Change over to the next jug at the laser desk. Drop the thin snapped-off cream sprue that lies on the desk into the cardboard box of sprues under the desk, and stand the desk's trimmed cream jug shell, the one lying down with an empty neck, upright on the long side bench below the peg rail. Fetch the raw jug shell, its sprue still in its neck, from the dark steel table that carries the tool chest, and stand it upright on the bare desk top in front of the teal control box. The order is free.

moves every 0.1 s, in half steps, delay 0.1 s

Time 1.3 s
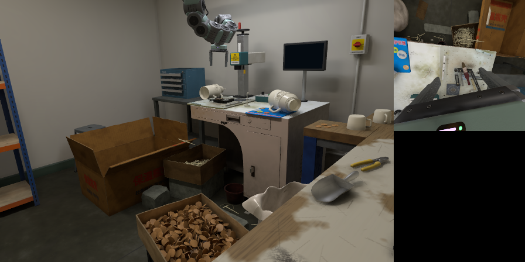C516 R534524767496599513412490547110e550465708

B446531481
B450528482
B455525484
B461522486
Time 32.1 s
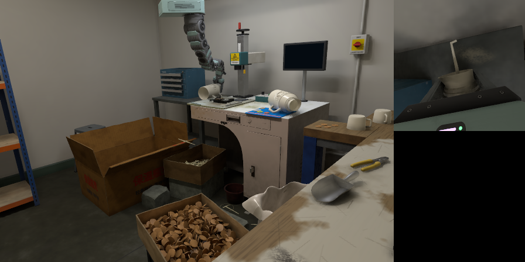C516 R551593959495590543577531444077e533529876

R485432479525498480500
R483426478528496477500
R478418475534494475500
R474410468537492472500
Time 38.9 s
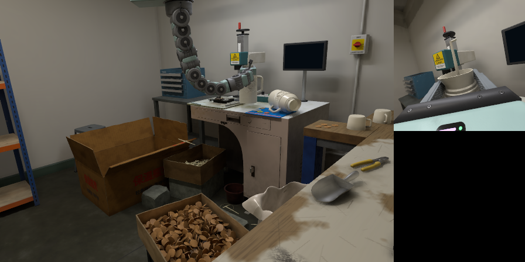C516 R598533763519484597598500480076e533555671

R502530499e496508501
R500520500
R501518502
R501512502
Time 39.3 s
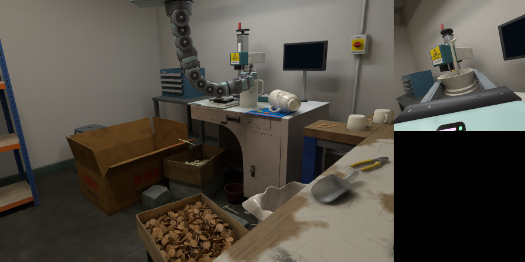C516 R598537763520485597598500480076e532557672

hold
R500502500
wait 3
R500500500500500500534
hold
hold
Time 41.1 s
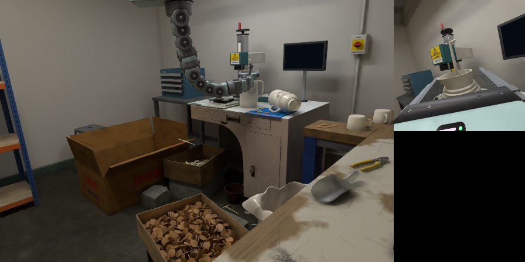C516 R597538758520485597598500480110e531557669

R485514417
R494520397495500497500
R506522388487500498500e499494415
R538526392474502496500e530472405
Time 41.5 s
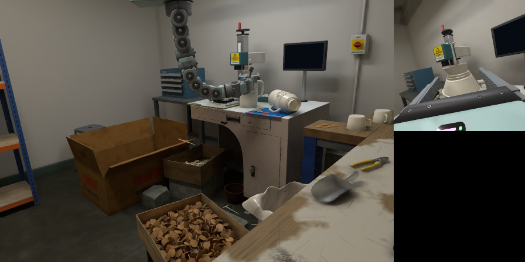C516 R597543735521492597598498479110e527558655

R568530402460504493500e560448409
R587530409452504492500
R591530414445504492500
R588532417443504490500
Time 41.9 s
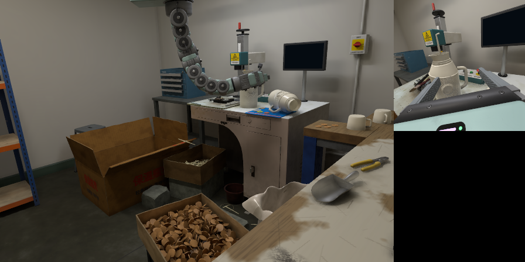C516 R615549716524525594597484480110e542545638

R584530418441504491500
R575528417441502491500
R569526416441502491500
R562522414439502493500
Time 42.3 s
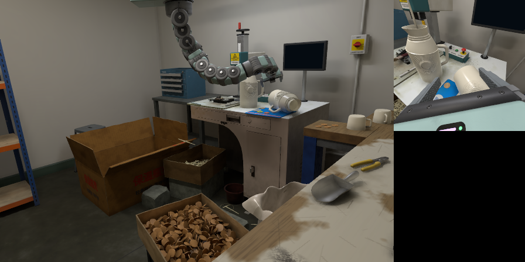C516 R629555700528555578595471487110e556527632

R552522411439500493500
R544520405440500495500
R537522401441500497500e530430529
R529522401442498501500
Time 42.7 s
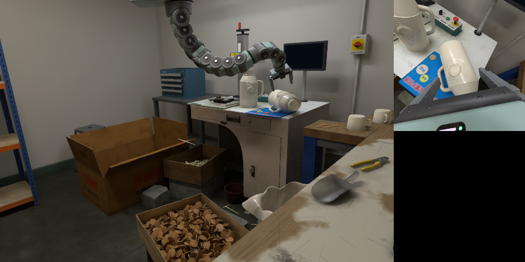C516 R639559680530582549594465501110e564512635

R526518406444496502500
R523514424457498503500
R515514452470498503500
R506510477482498501500
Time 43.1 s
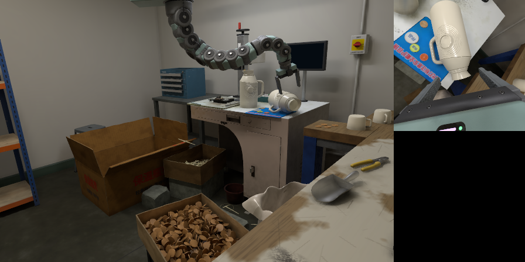C516 R644562663528594522594469514110e570504643

R503504495
hold
hold
hold
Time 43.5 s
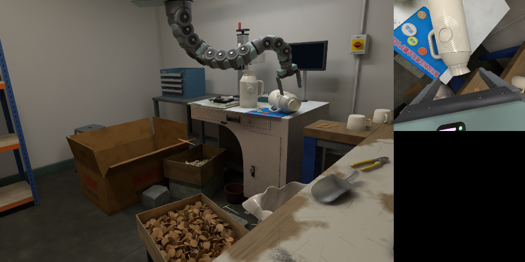C516 R644562663528594520594469515110e570504644

hold
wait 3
R505524503500502500500
R511550507500504500500
R516578512500504500500
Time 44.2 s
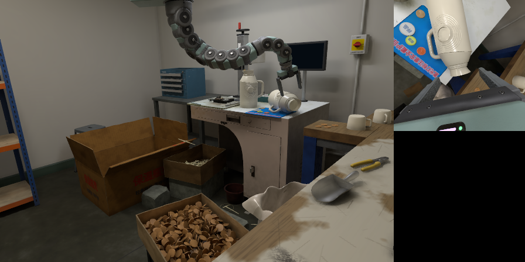C516 R645567664528594520594469514110e571507646

R525592513500504500500
R526588515
R523576514
R513560509
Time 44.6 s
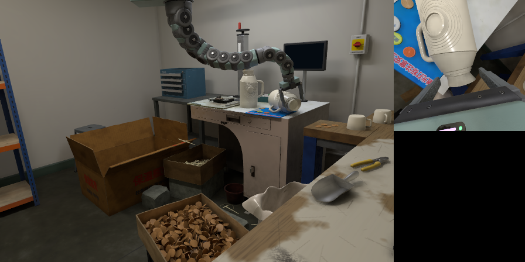C516 R650586667527594520595470512110e575513655

R510538505
R505520503
R504506501
hold
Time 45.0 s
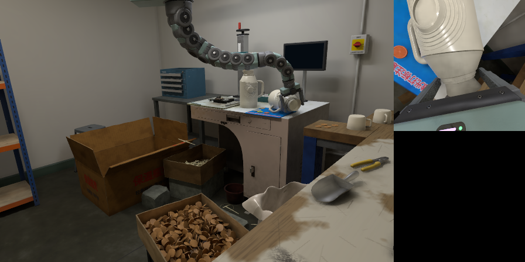C516 R652591668528594519594470512110e576515657

R500500500499500498460
R500500500499500498460e497498505
R500500500500500500460e500494506
hold
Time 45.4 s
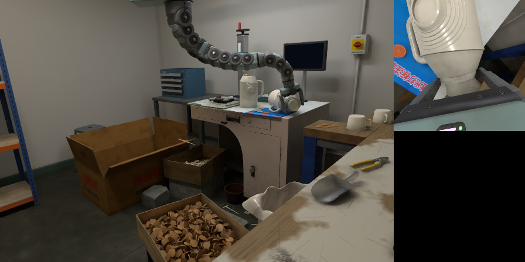C516 R652591668529594519594469512108e576514658

R499500498500500500460
R498502499500500500460
R500502500500500500460
R500500500500500500460
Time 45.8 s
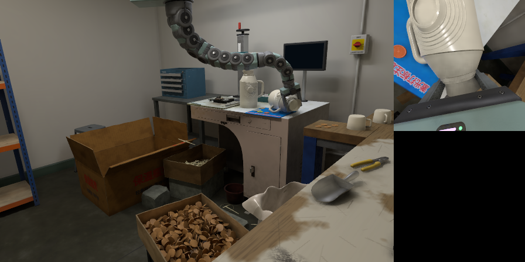C516 R652591668529594519594469512077e576515657

R500500500500500500490
R500500500500502500490
R500500500500500500490
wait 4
R500476506489500499500
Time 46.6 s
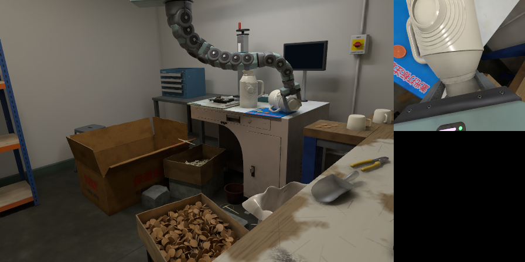C516 R652591668529594519594469512076e575515657

R498450513477500499500
R499424523465500496500
R496412526459500496500
R495406531452498494500
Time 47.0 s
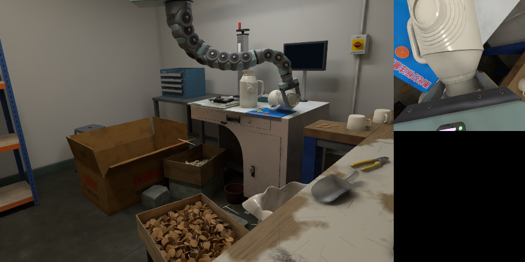C516 R651579671531595501593469519076e573511667

R498404534450498494500
R498412534452498494500
R502416533452498492500
R500426527452498492500
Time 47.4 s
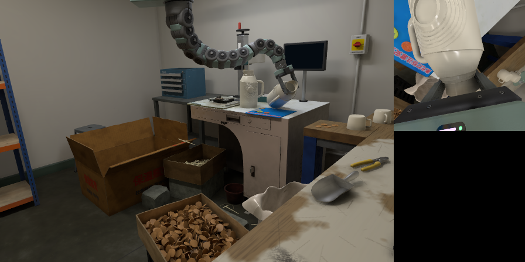C516 R650560677536588470591473531076e571505690

R502432527452496492500
R504438520452494492500
R506442513452492492500
R511446503451488490500
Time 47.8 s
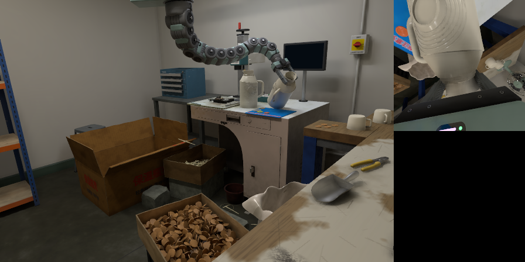C516 R651546682543571444588480542076e566502712

R520444492452484487500
R532430467461482489500
R541416450472482492500
R538422445486486494500
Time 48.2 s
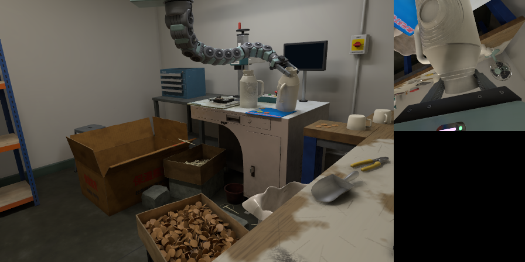C516 R656533679554548431581489557076e564505713

R525444459493490496500
R511470480
R505492494
R500500500500500500500
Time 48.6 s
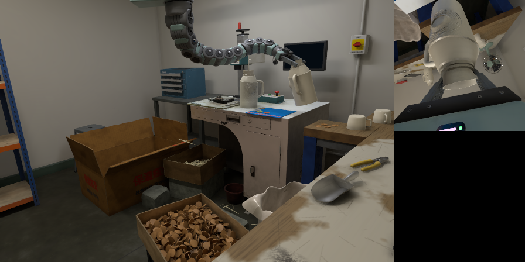C516 R661523671559543432578490562076e565504708

hold
hold
hold
hold
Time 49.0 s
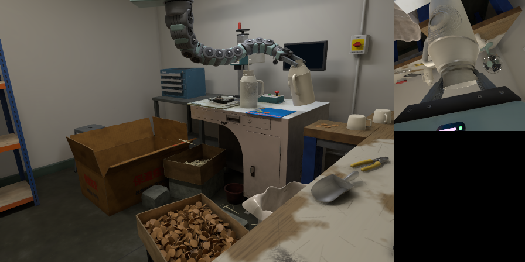C516 R661523671559544432578491562076e565504707

B500499499
B500494497
B499487494
B499480491
B499474488
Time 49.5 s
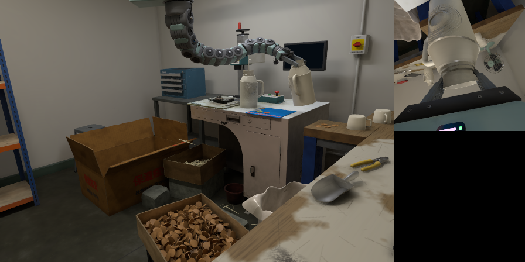C516 R660523665558544431579490561076e565504700

R501498498 B498468485
B498462482
B497457480
B497452478
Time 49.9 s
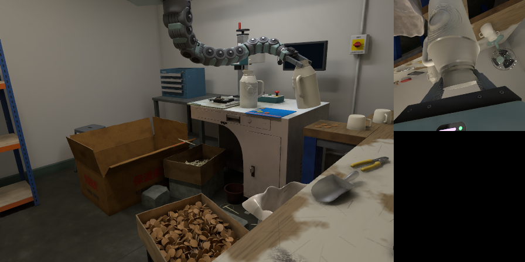C516 R659523639555544429582490557076e566504678

B497447475
B496442473
B496439471
B495436470
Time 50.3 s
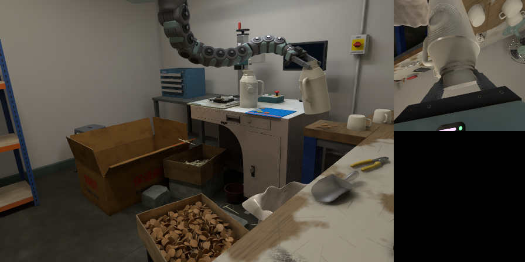C516 R653523592548544424586490549076e564504643

B495434469
B495432468
B495430467
B495429467
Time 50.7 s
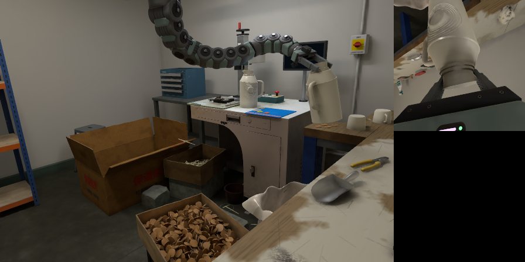C516 R641523542540544420591490541076e558504602

B495429467
B495430467
B495432468
B495433469
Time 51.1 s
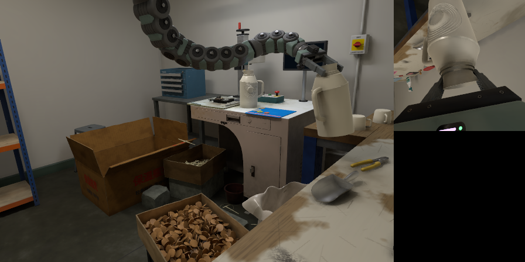C516 R626523498533544416594490532076e547504560

B495435470
B496438471
B496442472
B497447474
